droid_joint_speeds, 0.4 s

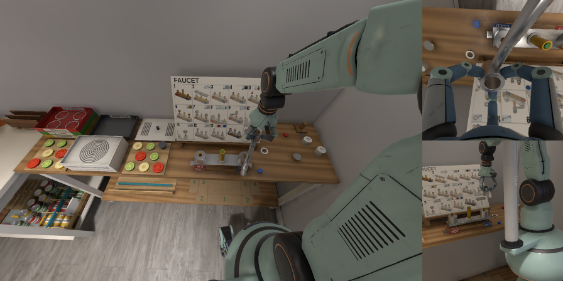R joints 2 3 121 -1 47 -55, 376 -20 208, 4 -2 -100, 60 80 1, 33, tips 0 -26 133, 20 11 132, -21 12 132. Torso joints 289. Base. Camera 43 202 689, 56 -7 -82, -12 -99 0

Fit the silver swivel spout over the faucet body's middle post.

[-0.60, 0.15, -0.04, -0.09, -0.06, 0.01, 0.87, 0.000, 0.000, 0.000, 0.000, 0.000, 0.000, 0.000, 0.000, 0.000, 0.000, 0.000, 0.000, 0.000]
